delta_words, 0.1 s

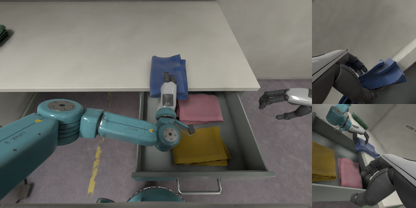R 383 415 240, -20 97 13, -82 -24 52, 50, tips 15 15 125, 21 79 125, 4 80 125. L 48 441 365, 1 59 81, -1 81 -59, 48, tips 15 -15 124, 21 -78 125, 4 -78 125. Base. Head 0 57. Camera 1255, 0 84 54, 100 0 0

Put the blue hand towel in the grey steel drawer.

R right 0 open 1t500500500i500500500m500500500 L up 1 tipaway 0 close 2t500499500i500501500m500501500 B500500500
